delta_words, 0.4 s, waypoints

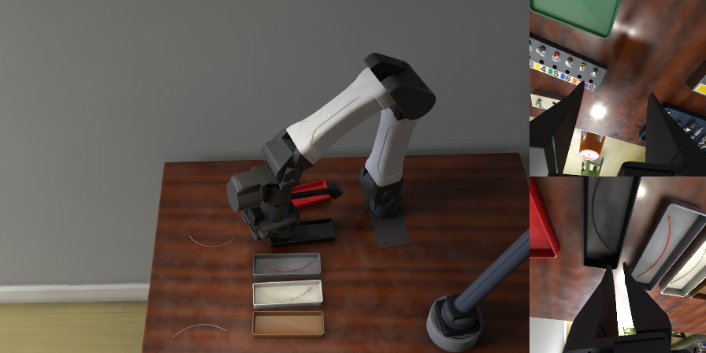R -14 1178 745, -17 98 -6, 46 2 -89, 14. L -44 1107 201, -3 100 2, 17 3 -98, 75. Camera 1235, -4 80 60, 100 5 0

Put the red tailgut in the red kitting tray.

R up 7 near 30 tipnear 3 cw 13 tipright 1 L right 0
